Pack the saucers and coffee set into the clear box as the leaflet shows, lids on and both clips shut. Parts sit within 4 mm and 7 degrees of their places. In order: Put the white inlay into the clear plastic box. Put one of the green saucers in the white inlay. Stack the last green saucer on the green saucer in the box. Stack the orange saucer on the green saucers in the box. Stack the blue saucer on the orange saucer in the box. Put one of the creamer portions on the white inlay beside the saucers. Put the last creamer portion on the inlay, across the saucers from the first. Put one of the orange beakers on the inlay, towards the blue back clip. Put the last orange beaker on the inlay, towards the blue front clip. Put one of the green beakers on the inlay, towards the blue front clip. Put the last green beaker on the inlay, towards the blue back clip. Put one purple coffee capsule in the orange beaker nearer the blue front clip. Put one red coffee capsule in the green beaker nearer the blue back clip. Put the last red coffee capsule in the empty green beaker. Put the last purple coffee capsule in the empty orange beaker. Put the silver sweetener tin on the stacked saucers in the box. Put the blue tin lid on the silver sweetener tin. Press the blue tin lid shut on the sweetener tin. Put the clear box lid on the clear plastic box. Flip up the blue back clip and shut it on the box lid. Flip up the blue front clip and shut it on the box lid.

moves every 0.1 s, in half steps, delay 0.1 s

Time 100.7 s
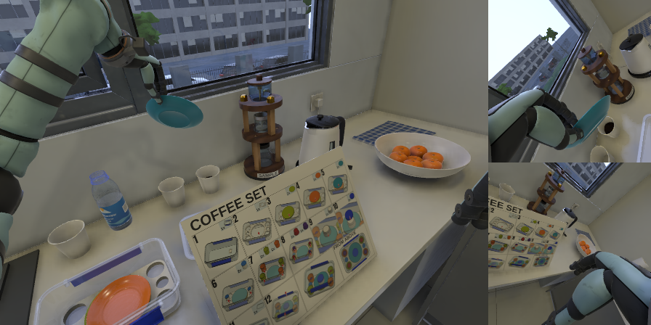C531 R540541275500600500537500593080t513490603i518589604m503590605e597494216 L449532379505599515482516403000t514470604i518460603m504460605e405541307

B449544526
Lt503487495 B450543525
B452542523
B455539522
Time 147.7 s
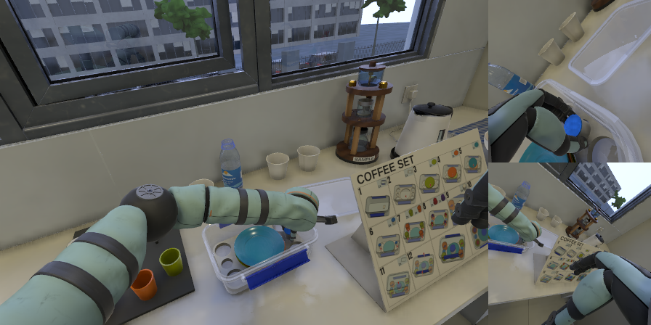C531 R540541275500600500537500593080t513490603i518589604m503590605e597494217 L520629364501600501516500401031t513483605i518438606m503441605e454563318

hold
hold
hold
hold
L498492498
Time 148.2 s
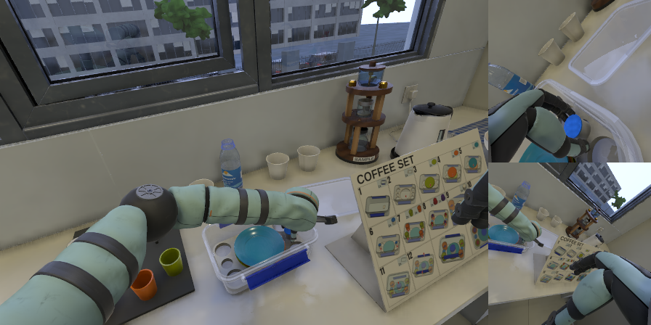C531 R540541275500600500537500593080t513490603i518589604m503590605e597494217 L520629364501600501516500401039t513487605i518435606m503435605e454563318

L498468498
L498438498
L490414498
L474406501500498500500
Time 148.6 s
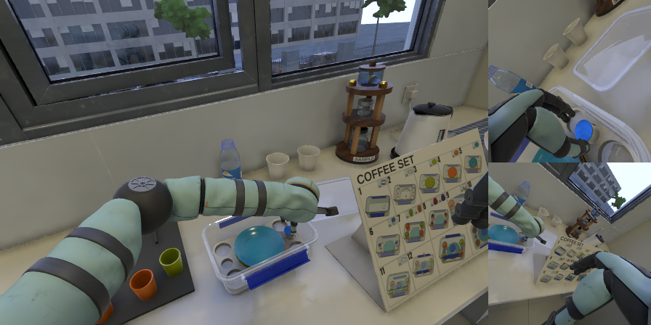C531 R540541275500600500537500593080t513490603i518589604m503590605e596494217 L519618364501600501515501401039t513487605i518435606m503435605e451556319

L440430502498492500500
L408460505498488500500e426466503
L392476508500488502500
L388482506500488502500
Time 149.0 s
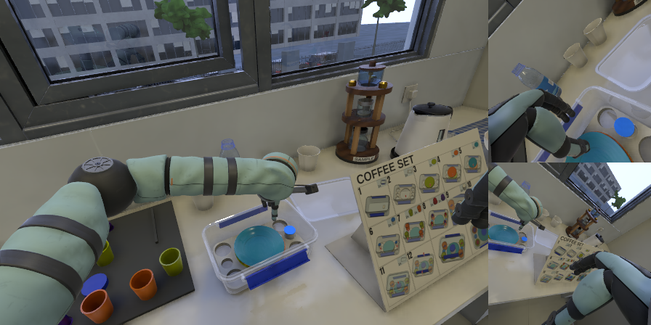C531 R540541275500600500537500593080t513490603i518589604m503590605e597494217 L501607365501600501522501403039t513487605i518435606m503435605e435548319

L388482506498488502500
L388482506498486502500
L390482506498486500500
L390484506498488500500
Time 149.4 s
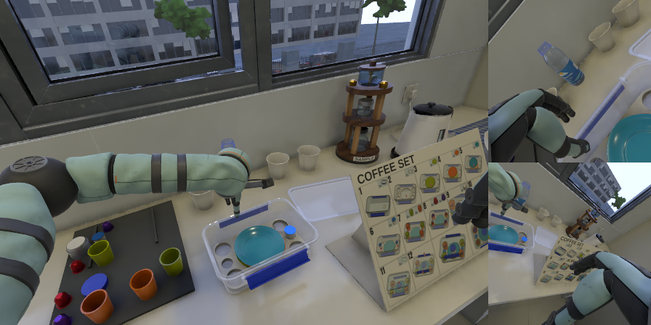C531 R540541275500600500537500593080t513490603i518589604m503590605e597494217 L477604366501600500532500405039t513487605i518435606m503435605e416544313

L390486506500488502500
L390486506500486502500
L390492506500486502500
L392496506500486502500
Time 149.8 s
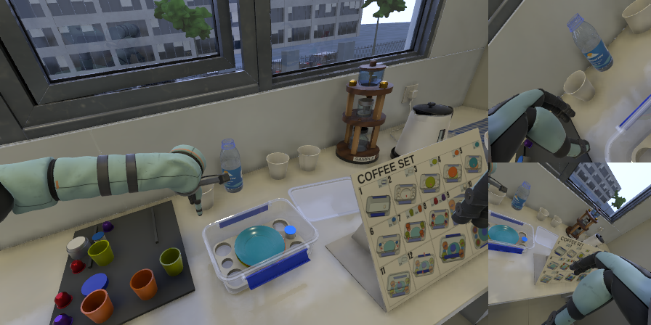C531 R540541275500600500537500593080t513490603i518589604m503590605e597494217 L453602367501600500541500409039t513487605i518435606m503435605e400542304

L390502506500488502500
L392506506500488500500
L392510506500486500500
L392512506500486502500
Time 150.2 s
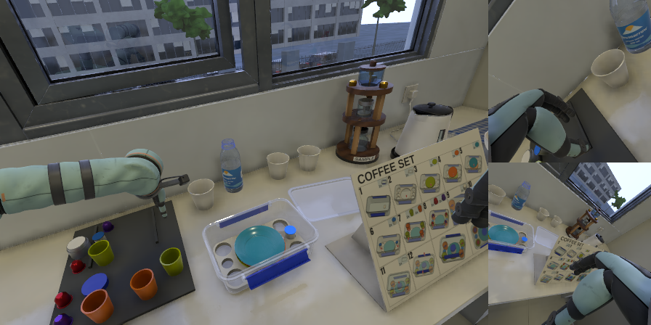C531 R540541275500600500537500593080t513490603i518589604m503590605e597494217 L428604368501600500550500413039t513487605i518435606m503435605e389540294

L392516504498488502500
L394516504500488502500
L394516506500488502500
L394516506500488500500
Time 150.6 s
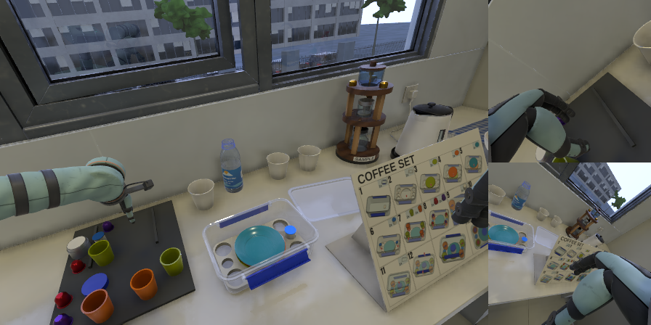C531 R540541275500600500537500593080t513490603i518589604m503590605e597494217 L404608369500600499558500418039t513487605i518435606m503435605e383539287

L394514504500488500500
L398514504500488502500
L416512503502490502500
L438508502502492500500
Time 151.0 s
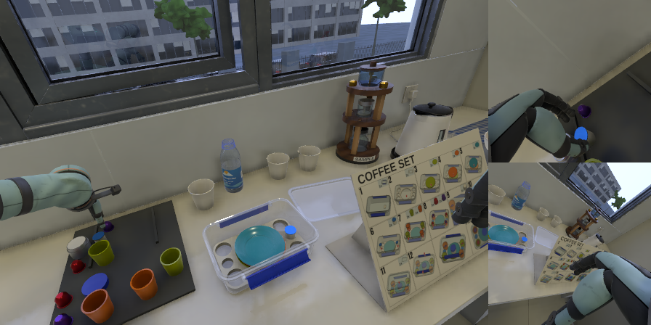C531 R540541275500600500537500593080t513490603i518589604m503590605e597494217 L382612369500600499564500423039t513487605i518435606m503435605e381539283

L468500501
L492496498500498502500
hold
hold
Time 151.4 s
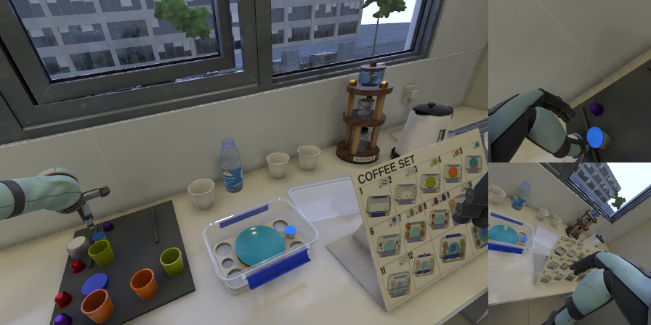C531 R540541275500600500537500593080t513490603i518589604m503590605e597494217 L378613369500600499566500425039t513487605i518435606m503435605e381540283

hold
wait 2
L504496496
hold
hold
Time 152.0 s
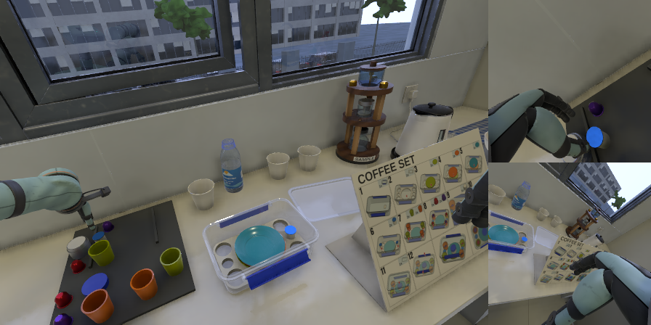C531 R540541275500600500537500593080t513490603i518589604m503590605e597494217 L378613369500600499566500425039t513487605i518435606m503435605e381540283

hold
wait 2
Le498510502
hold
Le494518498
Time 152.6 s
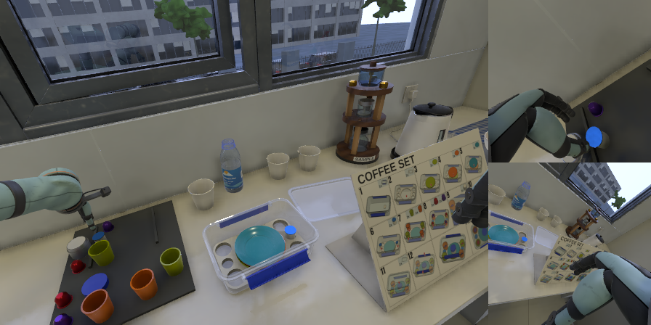C531 R540541275500600500537500593080t513490603i518589604m503590605e597494217 L378613369500600499566500425039t513487605i518435606m503435605e380541283

hold
Le494522498
Le492528496
L502496498e492528496
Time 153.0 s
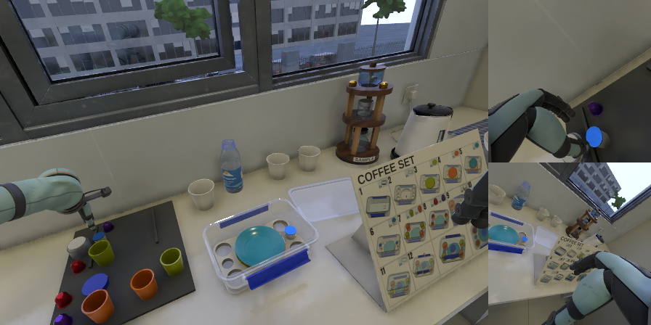C531 R540541275500600500537500593080t513490603i518589604m503590605e597494217 L378613369500600499566500425039t513487605i518435606m503435605e379545282

Le492530496
Le492540498
Le490552492
Le490562492
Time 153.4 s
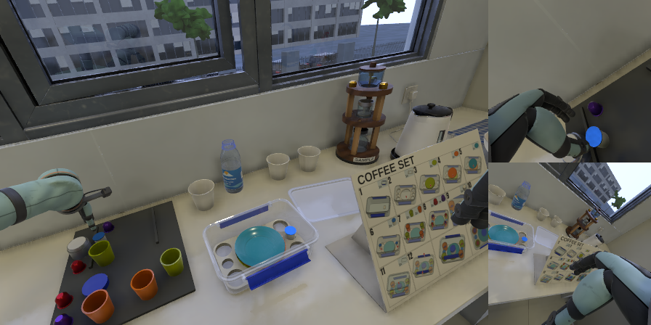C531 R540541275500600500537500593080t513490603i518589604m503590605e597494217 L379613370500600499566500425039t513487605i518435606m503435605e377553281

Le494576494
L502496498e500590494
Le508594496
L502496498e514576503
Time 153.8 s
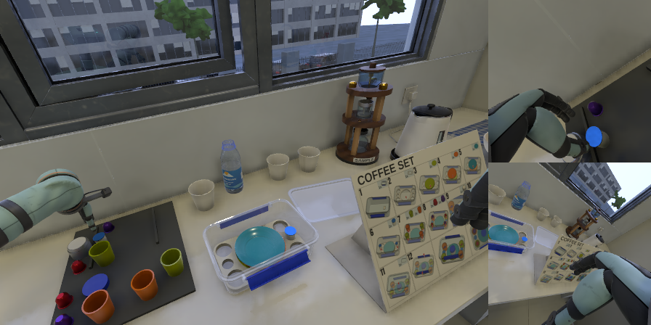C531 R540541275500600500537500593080t513490603i518589604m503590605e597494217 L378613370500600499566499425039t513487605i518435606m503435605e376570279

Le510540504
hold
hold
hold
L500520498i500499500m500499500
